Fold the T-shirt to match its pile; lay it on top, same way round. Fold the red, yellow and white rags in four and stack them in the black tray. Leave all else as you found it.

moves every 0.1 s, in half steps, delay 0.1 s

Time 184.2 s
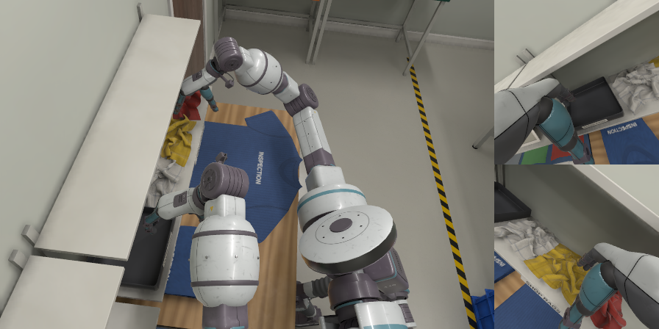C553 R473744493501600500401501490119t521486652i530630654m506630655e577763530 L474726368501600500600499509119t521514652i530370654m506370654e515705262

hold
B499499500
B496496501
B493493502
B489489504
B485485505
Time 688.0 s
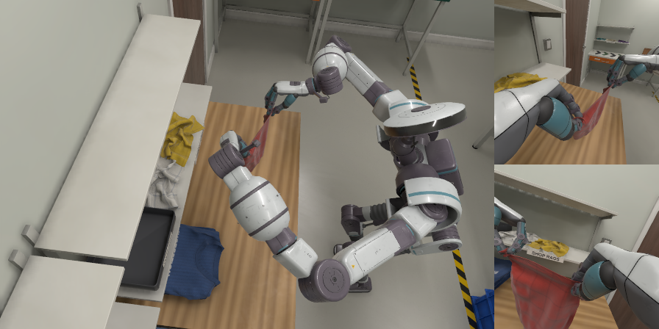C553 R545761511457588481412463528000t520550654i532563655m506562655e626764616 L520760458550580532554500416000t522447651i531429653m506428654e577757340

L498502491512478484500
L497502493514480485500
L498502491516480485500
L498502491518478485500
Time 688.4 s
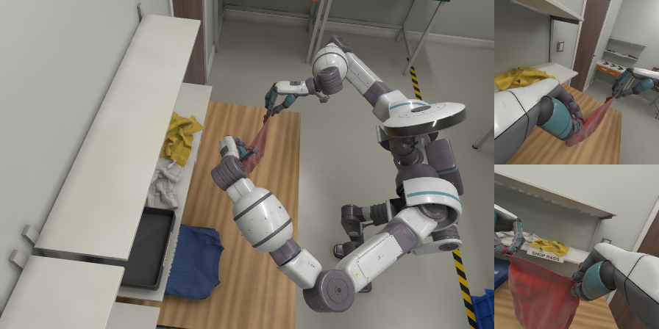C553 R546761511457588481412463528000t520550654i532563655m506562655e626764616 L520760457553570547565502424000t522447651i531429653m506429654e581761334

L498502491518478485500e532518460
L500502492520478486500
L500502492519478488500
L499504494521476488500
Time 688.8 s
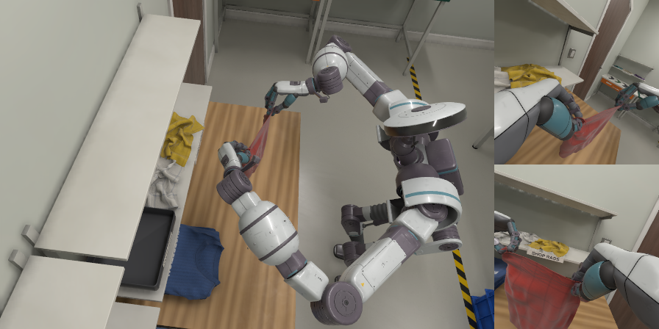C553 R546760511457588481412463528000t520550654i532563655m506562655e626764617 L520760456550558564577504436000t522447651i531429653m506430654e587766326

L499502494521476488500
L502502492523478489500
L502502492523478489500
L501504494523478489500
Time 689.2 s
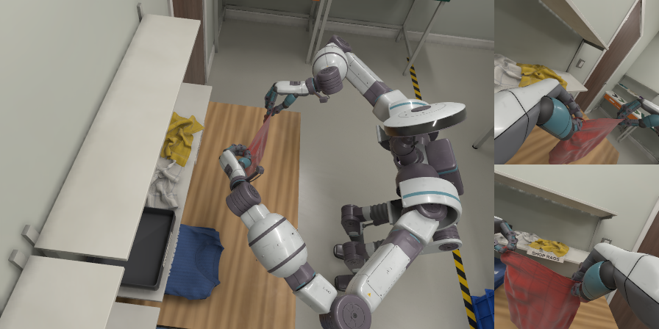C553 R546761511457588481412463528000t520550654i532562655m506562655e626764617 L520760456544544578585507448000t522447650i531429653m506430653e593770321

L501504494523480491500
L501504496520482492500e528512476
L501502496516486493500
L503502497511492496500
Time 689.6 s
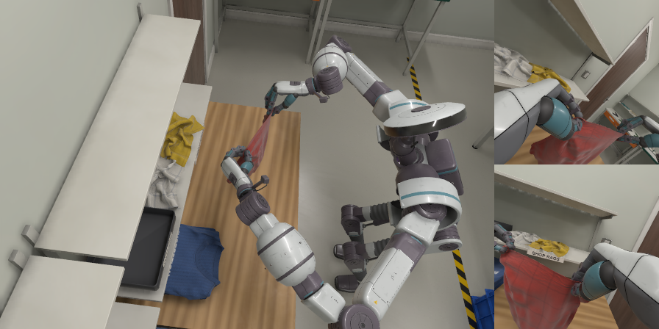C553 R546761511457588481412463528000t520550654i532562655m506562655e626764617 L520760456534529589592509462000t522447650i531429653m506431653e599774315

R500498500 L500500498
hold
hold
hold
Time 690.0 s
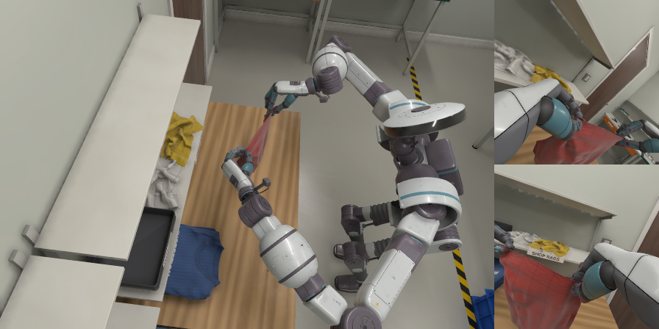C553 R545760511457588481412463528000t520550654i532562655m506562655e626764617 L520760456532526591593509464000t522447650i531429653m506431653e601775314

hold
hold
hold
hold
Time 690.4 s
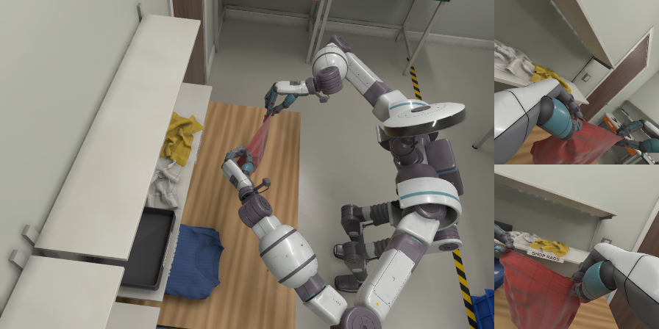C553 R546760511457588481412463528000t520550654i532562655m506562655e626764617 L520760456532526591593509464000t522447650i531429653m506431653e601775314

hold
hold
hold
hold
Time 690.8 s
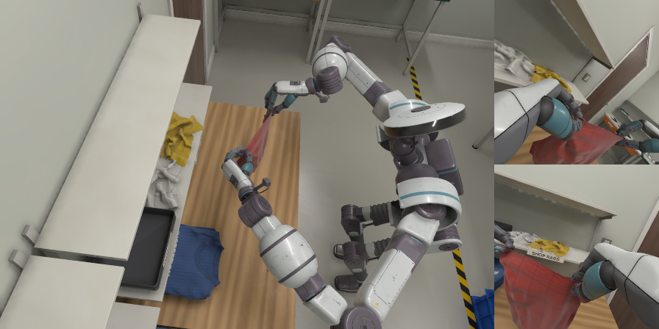C553 R546760511457588481412463528000t520550654i532562655m506562655e626764617 L520760456532526591593509464000t522447650i531429653m506431653e601775314

hold
hold
hold
hold
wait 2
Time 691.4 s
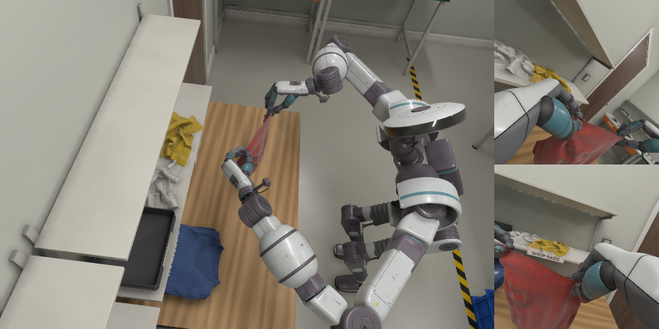C553 R546760511457588481412463528000t520550654i532562655m506562655e626764617 L520760456532526591593509464000t522447650i531429653m506431653e601775314

hold
hold
hold
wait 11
R497506495 L497508493
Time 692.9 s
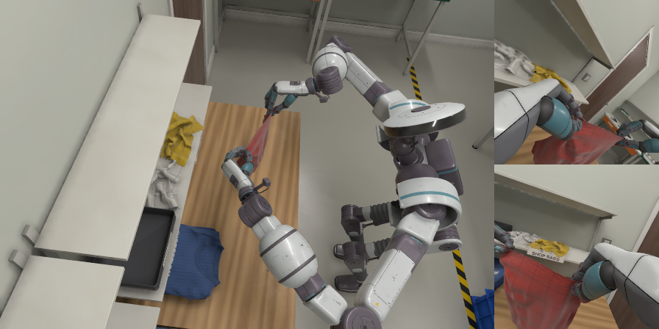C553 R546760511457588481412463528000t520550654i532562655m506562655e626764617 L520760456532526591593509464000t522447650i531429653m506431653e601775314

R494514488 L494516488
R489522483 L489524483
R487528483e487506493 L486532480
R489534485 L487536483
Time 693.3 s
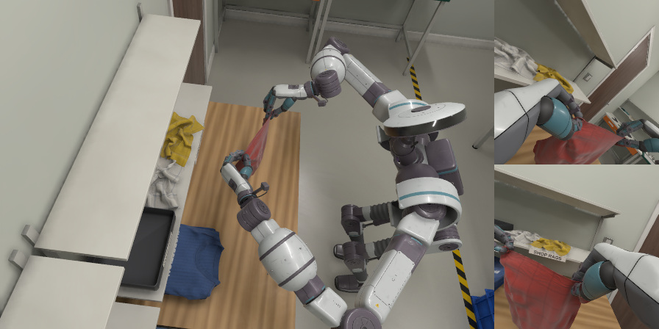C553 R544764508457588481411463528000t520550654i532562655m506562655e624765615 L518764453532526591593509464000t522447650i531429653m506431653e602777313

R490534488 L489538487
R492534492 L492538492
R492534498 L493536496e505512497
R497530505 L497532503
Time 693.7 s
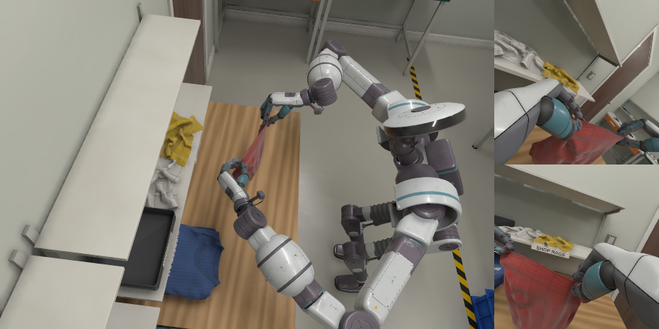C553 R542772505457588481411463528000t520550654i532562655m506562655e622768614 L516772451532526591593509464000t522447650i531429653m506431653e603782313

R503528513 L501528513
R506528526 L505530526
R508526539 L506528538
R507524549e562508532 L508524547
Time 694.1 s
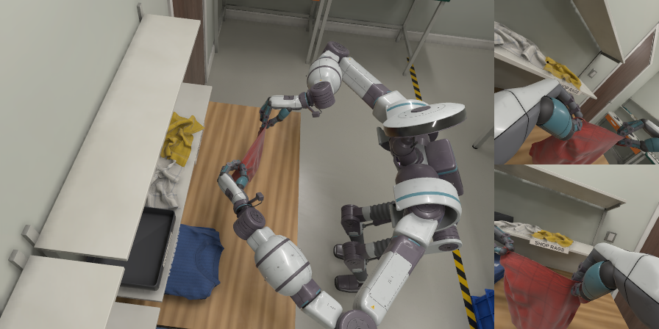C553 R542778509457588481412463528000t520550654i532562655m506562655e626772616 L517778454532526591593509464000t522447650i531429653m506431653e602784314

R509522553e569502532 L509522551
R509520551e566502527 L507518549500498500500
R506518548e562504524 L506518546
R502516546e559502521 L503516544
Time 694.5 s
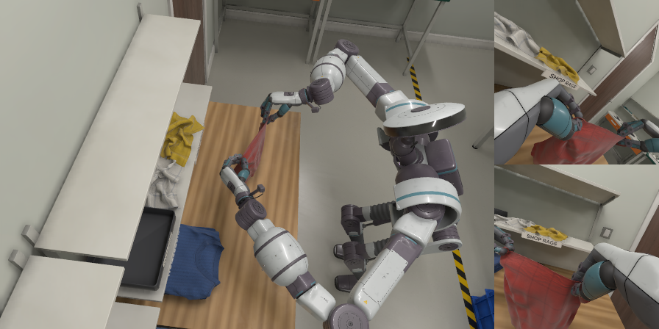C553 R544783521457588481412463528000t520550654i532562655m506562655e642774625 L518783466532526591593509465000t522447650i531429653m506431653e596785319

R502514546 L500516545
R502514548 L500516545
R500512547 L500512545
R499510543 L499510541
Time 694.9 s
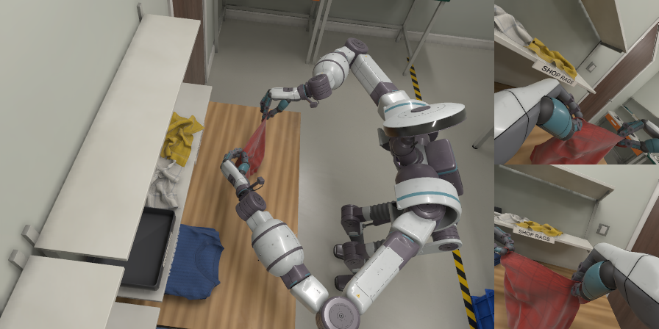C553 R544786531457588481412463528000t520550654i532562655m506562655e654774628 L518787476532526591593509465000t522447650i531429653m506431653e590785324

R498508536 L498506534e479486520
R498504528 L496506526e482484518
R500502520502500500500 L498502518
L498502508
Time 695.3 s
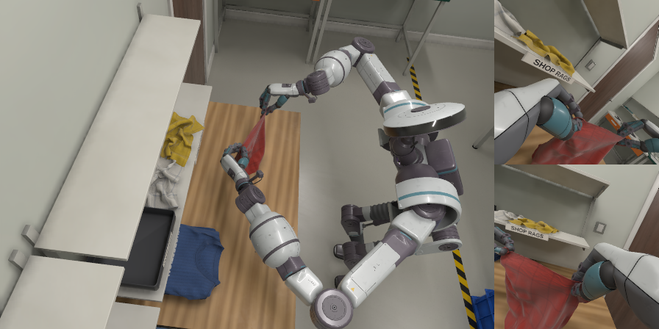C553 R543787538457588481412463528000t520550654i532562655m506562655e661774630 L518788483532525591593509465000t522447650i531429653m506431653e586783328

hold
hold
hold
L500500500
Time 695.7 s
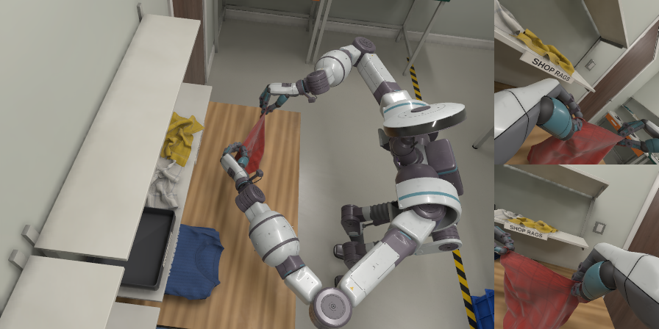C553 R543787538457588482412463528000t520550654i532562655m506562655e661774630 L518788483532526591593509465000t522447650i531429653m506431653e586783328

hold
hold
hold
hold
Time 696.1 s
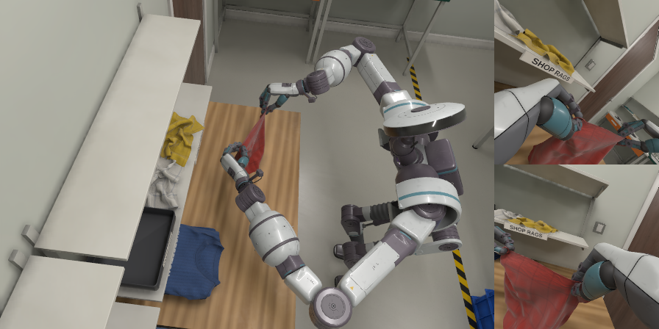C553 R543787538457588482412463528000t520550654i532562655m506562655e661774630 L518788483532526591593509465000t522447650i531429653m506431653e586782328

hold
hold
hold
hold
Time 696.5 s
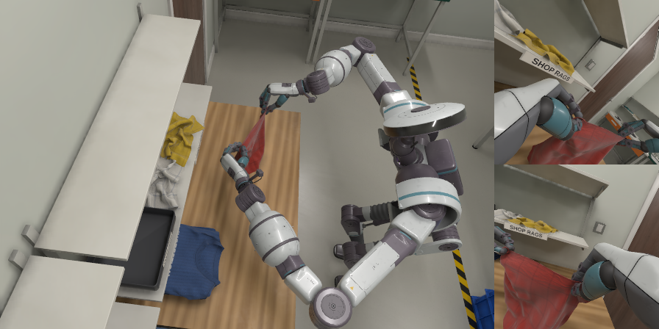C553 R543787538457588482412463528000t520550654i532562655m506562655e661774630 L518788483532526591593509465000t522447650i531429653m506431653e586782328

hold
hold
hold
Le502520502
Le503536503
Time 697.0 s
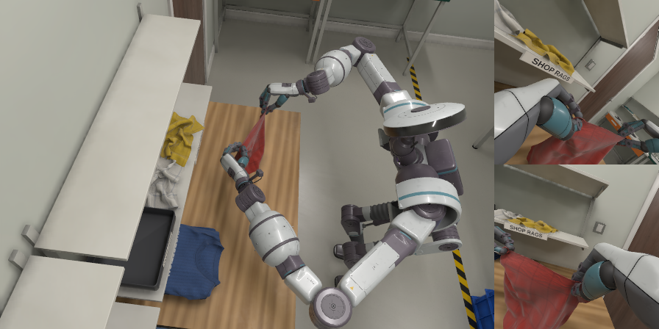C553 R543787538457588482412463528000t520550654i532562655m506562655e661774630 L518788483532526591593509465000t522447650i531429653m506431653e586784329

Le503540505
Le503540507
Le502544511
Le504548511
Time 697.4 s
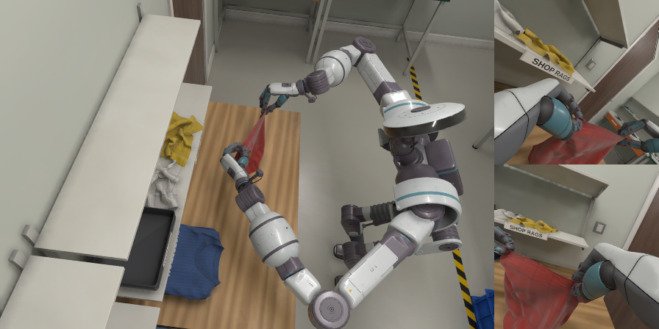C553 R543787538457588482412463528000t520550654i532562655m506562655e661774630 L518788483532526591593509465000t522447650i531429653m506431653e587790329

L500500500e503550513
L500500500e505552513
Le504554517
Le506554520
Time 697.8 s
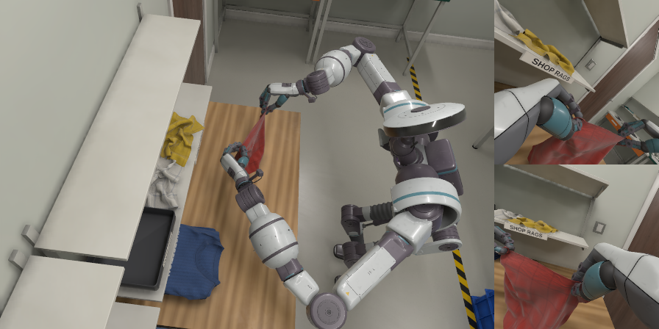C553 R543787538457588482412463528000t520550654i532562655m506562655e661774630 L518788483532526591593509465000t522447650i531429653m506431653e588801332

L500500500e505556522
Le506558526
Le508562528
R498492500 L500492498e505542522
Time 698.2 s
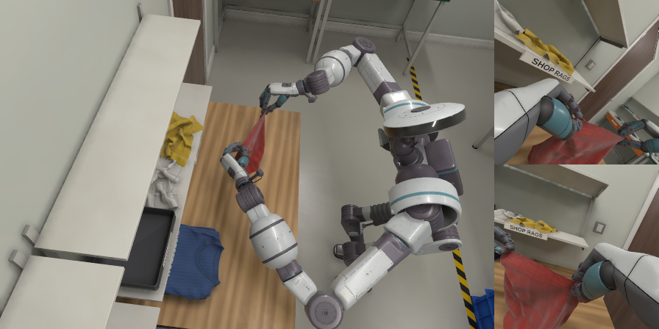C553 R543787538457588482412463528000t520550654i532562655m506562655e661774630 L518788483532526591593509465000t522447650i531429653m506431653e589813336

R496482499500498500500 L501484496500498500500e502518511
R491468496500494500500 L502468492498496502500e498492498
R487458493500492500500 L503458488498494502500e496476489
R483452492500490500500 L502450484497494503500e496466483
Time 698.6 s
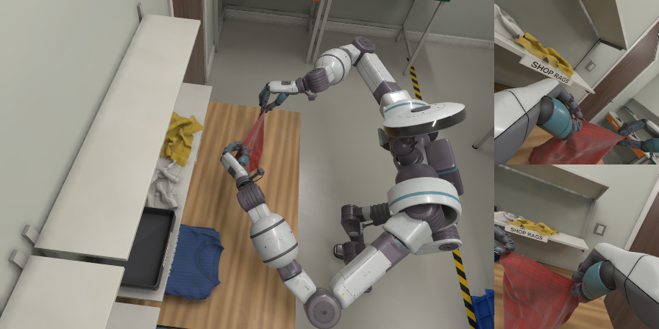C553 R542782537457588481411463526000t520550654i532562655m506562655e658772630 L518783482530527592594509467000t522447650i531429653m506431653e589816338

R477450491500490500500 L500448482497492503500
R474452490500488500500 L500450480497490503500
R472458490500486500500 L500458480496488501500
R468468489500486502500 L500470480496488501500
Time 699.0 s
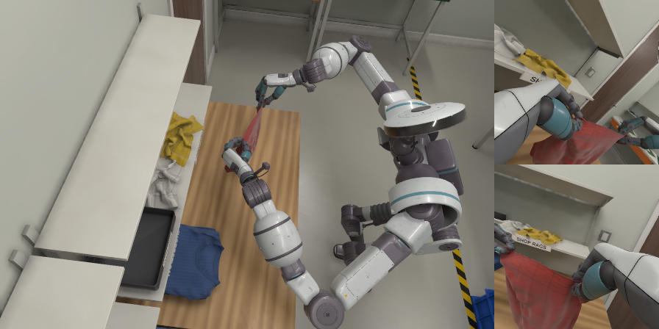C553 R537772535460589477409463518000t520550654i532562655m506562655e652771628 L518773478523529593596510473000t522447650i531429653m506431653e589809334

R466478488500486502500 L500478482495488503500
R464484488500484500500e475492492 L498484481495488503500
R460486487500482502500 L500486482495488503500
R456488486500482502500 L500486480495488503500
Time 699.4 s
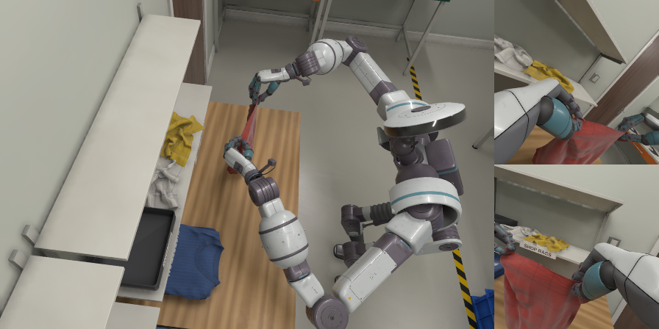C553 R531768532462589473408463509000t520550654i532562655m506562655e648770627 L517768474515532593598511481000t522447650i531429653m506431653e590806331

R452488485500482502500 L499486479495486503500e508480483
R448490484502480502500 L498488481494486501500
R446490484502478502500 L498490481494484501500
R442492483502478502500i497482492 L500492482493484503500
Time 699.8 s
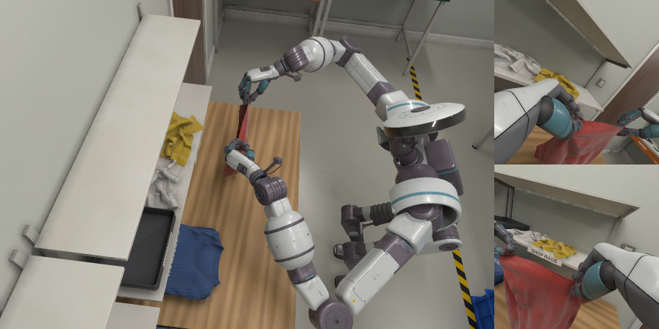C553 R519765528466588468408462493000t519550654i532562655m506562655e637770622 L517765469504537593599512491000t522447650i531429653m506431653e592802328

R440494483501478504500 L499494479495484503500
R442496483501478504500 L498494481495484503500
R448498486501480504500 L498496483496486501500
R459500491500486502500e469500483 L499498487496490501500
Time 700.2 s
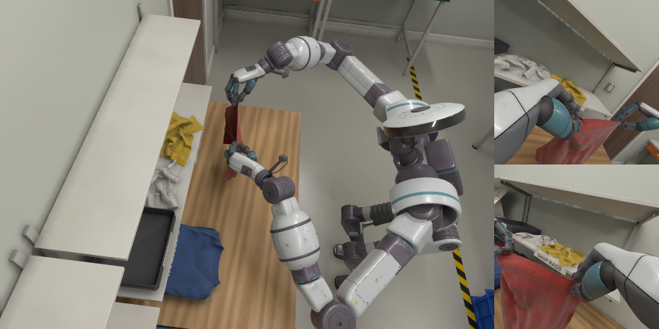C553 R507764524470588464411460477000t520550654i533561655m506562655e626772617 L516764465492540591599513503000t522447650i531429653m506431653e593801326

R471500493500490502500 L500500492496492501500
R485498495
R494500499500498500500 L500498498
hold
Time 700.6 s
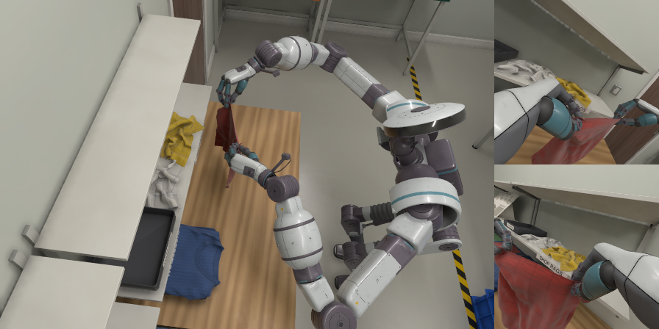C553 R501764522472588462413459471000t520550654i533561655m506562655e623772615 L515764464488542590599514507000t522447650i531429653m506431653e593801326

hold
hold
hold
L498500498
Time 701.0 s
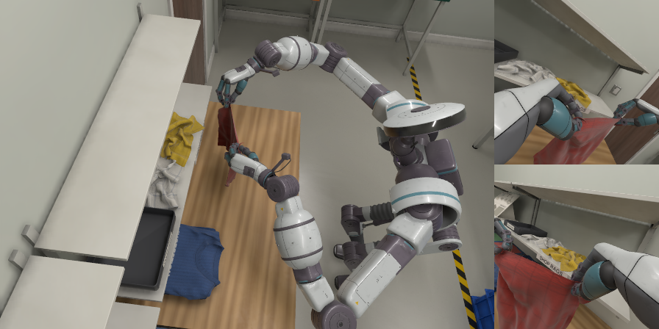C553 R501764522472588462413460471000t520550654i533561655m506562655e623772615 L515764464488542590599514507000t522447650i531429653m506431653e593801326

R498500502 L496500499 B499500500
R494500501 L494500499 B497499500
R490500500 L490500498 B495498500
R488498499 L488500497 B494498500
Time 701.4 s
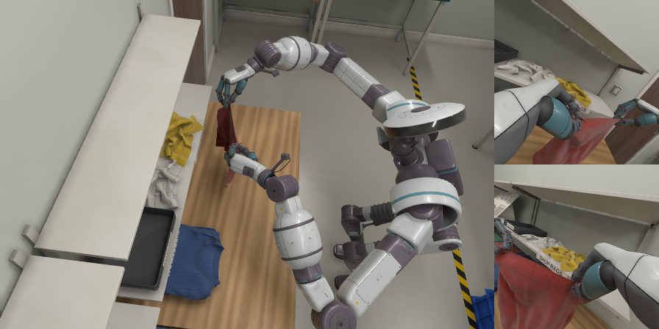C553 R501764522472588462413460471000t520550654i533561655m506562655e623772615 L515764464488542590599514507000t522447650i531429653m506431653e593801326

R486498499 L486498497 B492498500
R482498496 L483500494 B491497500
R479498495 L479500493 B490497500
R476498499 L476498497e495494503 B489497500
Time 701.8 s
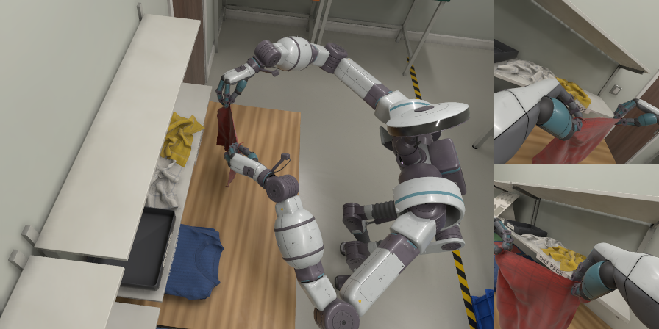C553 R501764522472588462413460471000t520550654i533562655m506562655e624772613 L515764464488542590599514507000t522447650i531429653m506431653e597801328

R474500496 L474500496e495492503 B488496500
R472500496 L473500494 B487496500
R472500496 L473500494 B486496500
R470500495 L471498493 B485495500
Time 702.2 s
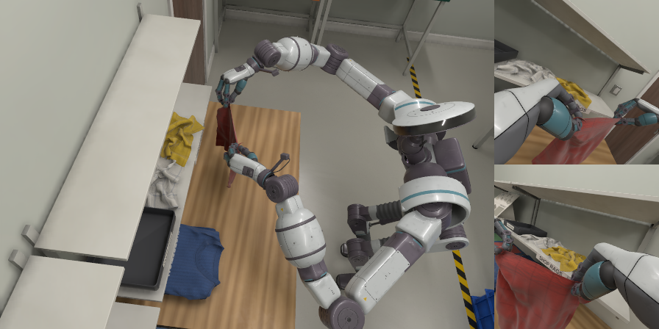C553 R501764522472588462413460471000t520550654i533561655m506562655e625772611 L515764464488542590599514507000t522447650i531429653m506431653e601800330

R468498495 L469498493 B485495500
R468498497 L466500495 B484495500
R466500496 L466500495 B484495500
R466500495e479494483 L467500493 B484495500
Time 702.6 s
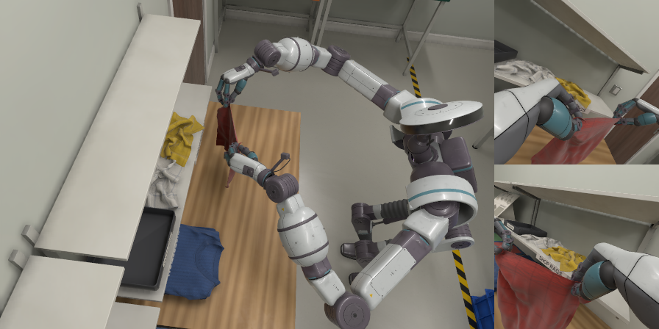C553 R501764522472588461413460471000t520550654i533561655m506562655e626772609 L515764464488542590599514507000t522447650i531429653m506431653e605799333

R468500495 L467498493 B484495500
R468498495 L466500495e493492505 B485495500
R468498495 L468500495 B485496500
R468500497 L469500493 B485496500
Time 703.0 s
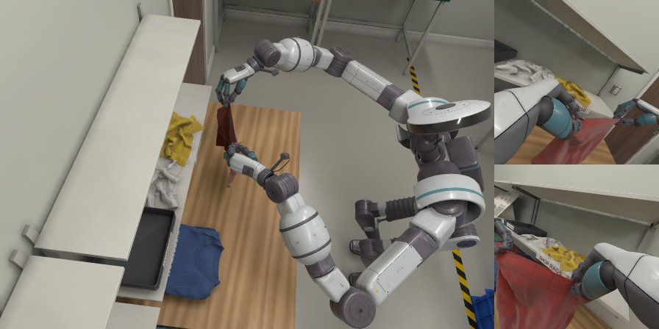C553 R501764522472588462413460471000t520550654i533561655m506562655e628771606 L515764464488542590599514507000t522447650i531429653m506431653e610799336

R470502495 L471498493 B486496500
R474500496 L473498494 B487496500
R476500497 L474500496 B488496500
R476500497 L477502495 B489496500
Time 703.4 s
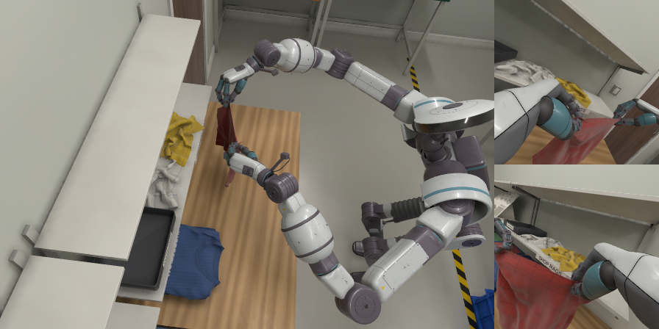C553 R501764523472588462413460471000t520550654i533561655m506562655e631771602 L515764464488542590599514507000t522447650i531429653m506431653e615798340

R478500497 L479500495 B491497500
R482500498 L482500496 B492497500
R484500496 L485500495 B493498500
R488500499 L489500495 B494498500
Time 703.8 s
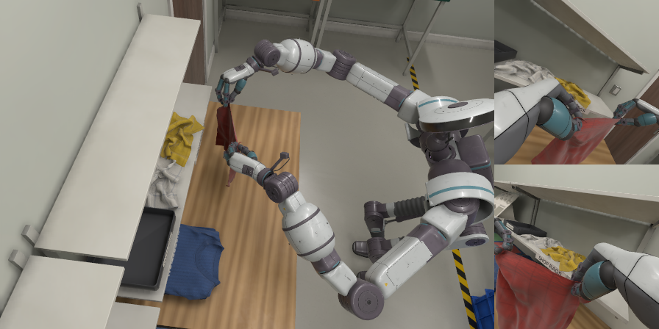C553 R500764523472588462413460471000t520550654i533561655m506562655e631771600 L514764465488542590599514507000t522447650i531429653m506431653e618798343

R492500500 L491500496 B495499500
R496500499 L494500499
R498500500
hold
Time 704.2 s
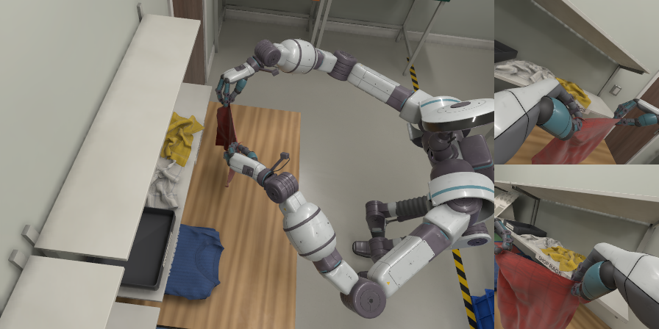C553 R501764523472588462413459471000t520550654i533561655m506562655e632771600 L515764464488542590599514507000t522447650i531429653m506431653e619798343

hold
hold
hold
hold
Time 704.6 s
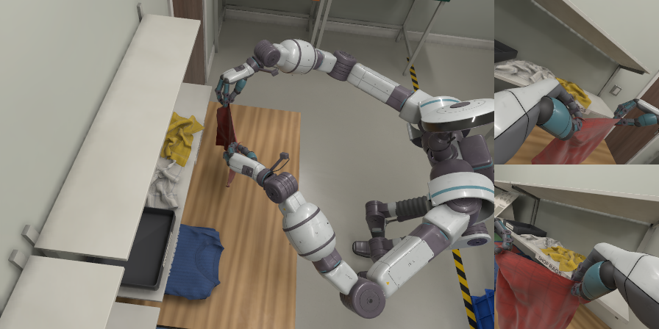C553 R500764523472588462413460471000t520550654i533561655m506562655e632771600 L514764464488542590599514507000t522447650i531429653m506431653e619798343

hold
hold
L500500500
R500500500
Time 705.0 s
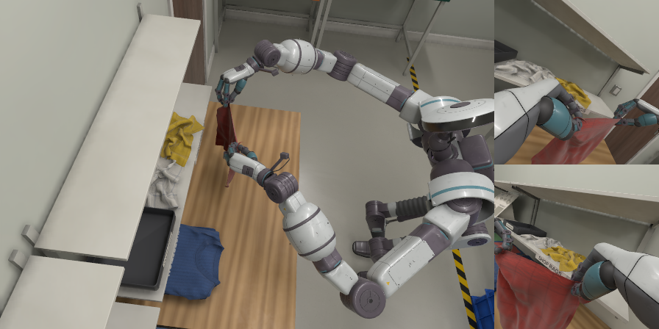C553 R500764523472588462413460471000t520550654i533561655m506562655e632771600 L514764464488542590599514507000t522447650i531429653m506431653e619798343

hold
hold
hold
hold
hold
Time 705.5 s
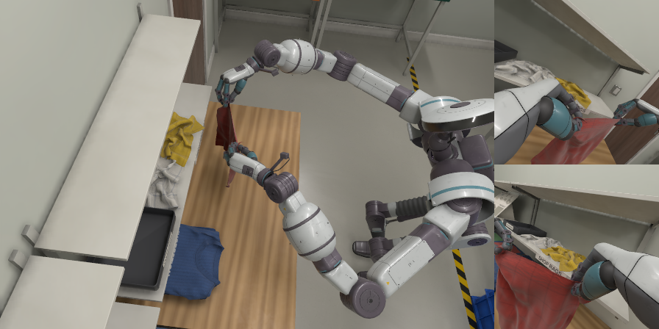C553 R500764523472588462413460471000t520550654i533561655m506562655e632771600 L514764464488542590599514507000t522447650i531429653m506431653e619798343

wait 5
R504504501 L502504498
R508508502 L506508499498502500500
R512514503 L512514501498504502500
R516518504502500502500 L518518502498504502500
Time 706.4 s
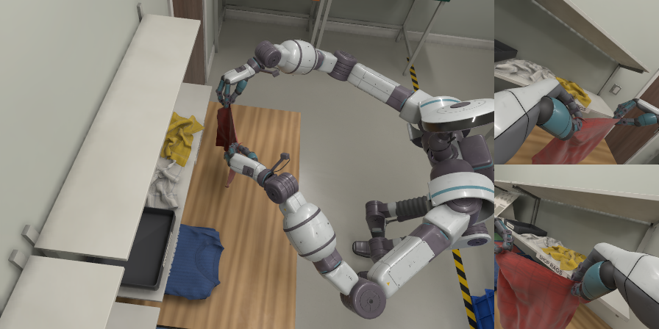C553 R502765523472588462413459471000t520550654i533561655m506562655e633771600 L515765464488542590599514506000t522447650i531429653m506431653e619798343

R520524504 L522526503495506503500
R524528503 L524528501495508503500
R528532504500500502500 L528530502495508505500
R529534507 L530532505493510505500
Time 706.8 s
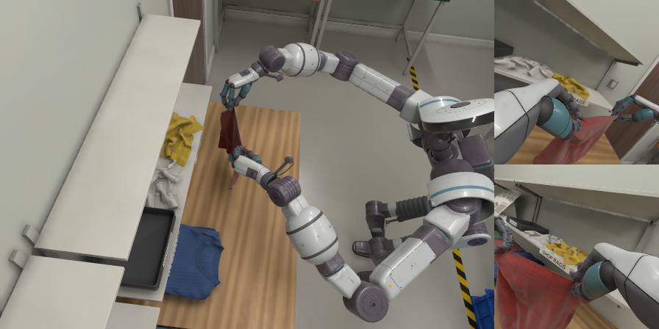C553 R507772523470588462414458471000t520550654i533561655m506562655e638776606 L521772465492545589599517501000t522447650i531429653m506431653e622801340

R533534507502500502500 L531536507490512506500
R537538508501502504500e540514533 L535538508490514506500
R539540509 L537540508490516508500
R542544512500500502500 L539540509488518510500e514500485
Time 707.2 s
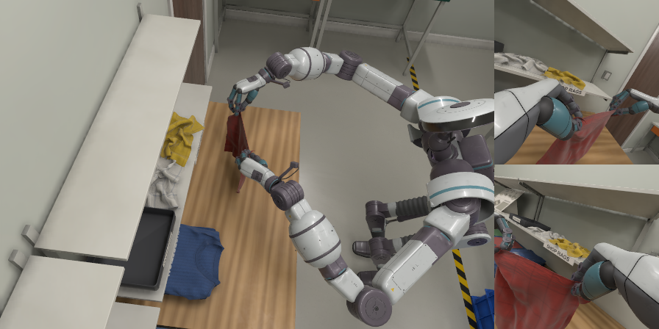C553 R513779525467587464415456472000t520550654i533561655m506562655e643779610 L528779467497550586597521491000t522447650i531429653m506431653e624802338

R544546512500500502500 L543542510487520511500e514500485
R544548512499500504500 L542544512485520513500e513504489
R546548512499498504500 L544546512485522513500e510508492
R548548515499498504500 L544546512485522513500e510508492
